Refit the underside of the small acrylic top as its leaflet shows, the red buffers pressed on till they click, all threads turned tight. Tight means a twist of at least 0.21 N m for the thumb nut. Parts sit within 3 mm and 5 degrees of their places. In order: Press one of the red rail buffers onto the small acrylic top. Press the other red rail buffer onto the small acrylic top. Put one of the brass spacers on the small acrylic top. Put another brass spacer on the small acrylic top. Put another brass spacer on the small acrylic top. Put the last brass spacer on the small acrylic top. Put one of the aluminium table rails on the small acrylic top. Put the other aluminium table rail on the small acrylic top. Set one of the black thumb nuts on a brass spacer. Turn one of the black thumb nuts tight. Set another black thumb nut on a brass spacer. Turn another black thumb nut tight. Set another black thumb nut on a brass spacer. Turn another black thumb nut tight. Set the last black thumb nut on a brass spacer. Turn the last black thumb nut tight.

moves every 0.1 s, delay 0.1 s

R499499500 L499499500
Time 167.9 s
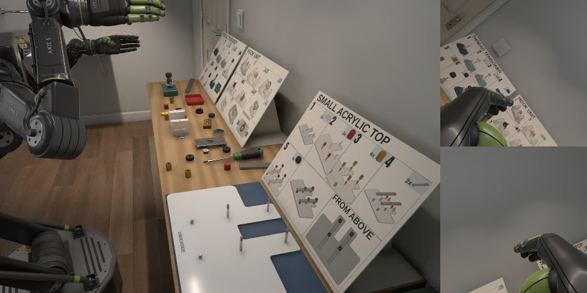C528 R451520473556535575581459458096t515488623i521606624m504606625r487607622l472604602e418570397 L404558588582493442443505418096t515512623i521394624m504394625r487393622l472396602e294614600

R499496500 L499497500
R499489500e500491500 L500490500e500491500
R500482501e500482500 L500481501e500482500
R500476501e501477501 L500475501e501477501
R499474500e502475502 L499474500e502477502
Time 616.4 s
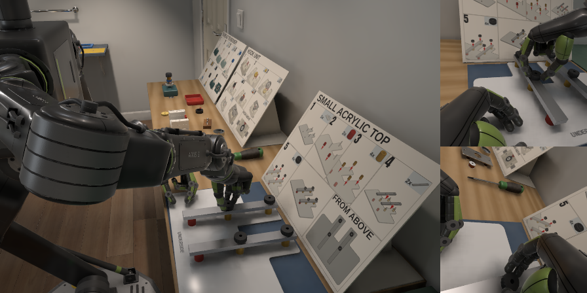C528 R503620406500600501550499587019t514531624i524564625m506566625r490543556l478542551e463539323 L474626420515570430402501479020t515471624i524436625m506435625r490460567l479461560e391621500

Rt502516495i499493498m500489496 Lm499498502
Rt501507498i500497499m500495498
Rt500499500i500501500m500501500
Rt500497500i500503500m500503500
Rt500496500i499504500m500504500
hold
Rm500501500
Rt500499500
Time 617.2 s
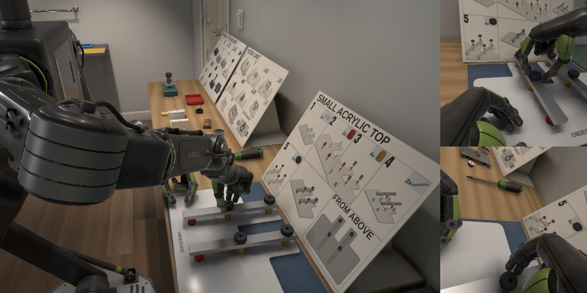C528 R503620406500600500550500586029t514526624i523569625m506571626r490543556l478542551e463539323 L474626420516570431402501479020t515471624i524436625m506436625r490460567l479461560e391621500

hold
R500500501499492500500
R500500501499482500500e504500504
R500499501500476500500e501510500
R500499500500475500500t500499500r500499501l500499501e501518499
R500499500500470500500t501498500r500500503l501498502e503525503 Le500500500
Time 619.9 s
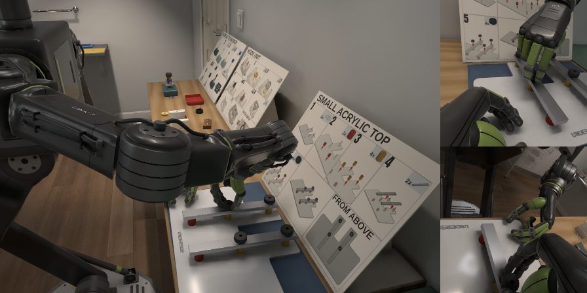C528 R504620405500600500420500560019t514530624i524562626m506565625r490540562l479539556e477553342 L474626420515570430402501479020t515471624i524436625m507436625r490460567l479461560e391621500

R500498500500541500500t505524491i497486495m499486495r500500497l500501498 Lm499497502
R500498500500540500500t507522493i497488496m499488495l500501498
R501498500500538499500t508519494i497490496m499489495r500501498l500501498
R502498500500536499500t509517495i498491497m500489496r500501498l500501498 Lm499498502
R502498500501534500500t509516496
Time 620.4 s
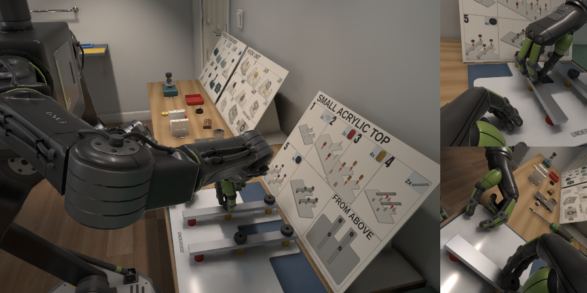C528 R503620405500600499479500598019t510530624i525561626m506566626r490540558l479540553e467550328 L474626420516570430402501479020t515471624i524436625m507435626r490460567l479461560e391622500

R502498500501530500500t510516496m499488496r499501499l500501499e488489487
R502498499500527499500
R503498499500523499500t509515495r499501499 Lm499498501
R504498499500518500500t506514496i497493498m499489496r500502499
R504498499500513500500t506513496
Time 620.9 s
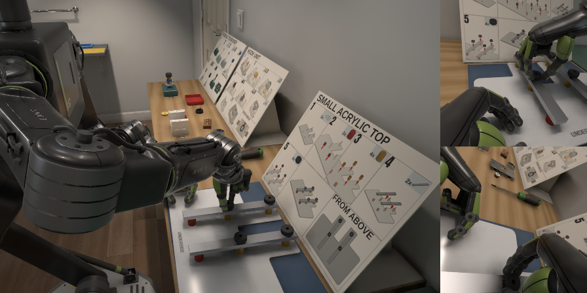C528 R502620406500600500531500595018t514531624i525559625m507568626r490541557l478542551e462546322 L473626421516570430402501479020t515471624i524436625m506435626r490460567l479461560e391622500

R504498499500507499500t507514496m499486495
Lm499499501
Rt504513496
R505498497t501511497i499494498
Rt500506498i499497499m499493497 Lm499500500
Rt500501500i500499500m500499500
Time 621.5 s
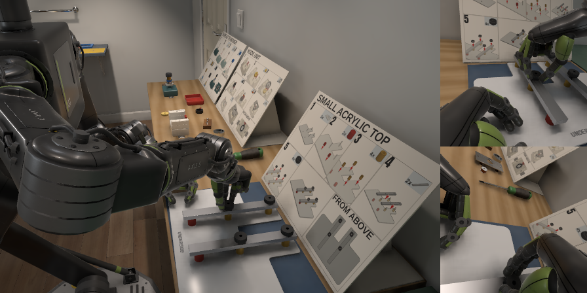C528 R502620406499600501541500591015t518533624i524558625m507567626r490543556l478542551e461546322 L474626420516570430402501479020t515471624i524436625m506435626r490460567l479461560e391622500

Rt500498500i500502500m500502500
Rt500496500i499504500m500503500
Rt499491500i499511499m500506499r500499502l500499501
Rt498492500i499512499m499505498r500497503l501498503
Ri499510499m499502499r500498506l501498505 Lm499500501
Rt498498501i500504500m499498500r500499504 Lm499500501
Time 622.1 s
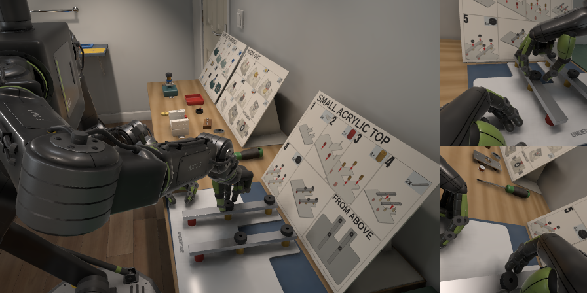C528 R503620405500600500541499591032t518525624i524569625m507574626r490542558l478541552e461546321 L474626420516570430402501479020t515471624i524436625m506435625r490460567l479461560e391622500

Rt498499500i500499500m499497500r500500503
Rm500497500r500500502l500500502
Rt499500500i500497500r500500502
Rm500499500r500500502l500500502
Rr500500502l500500502
Rr500500502
Rr500500502
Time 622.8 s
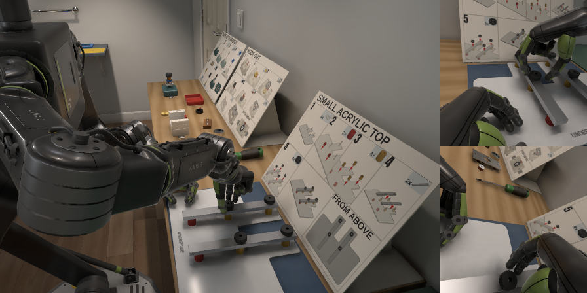C528 R504620405500600500542500591033t515523624i523570625m506571625r490541565l478539559e461546321 L474626420516570430402501479020t515471624i524436625m506436625r490460567l479461560e391622500

R499500502
hold
R499499501
Lm499499502
hold
R499498501t500495500i500505500m500505500 L499503502
R500486500500501501500t500494500i500506500m500506500 L502491503
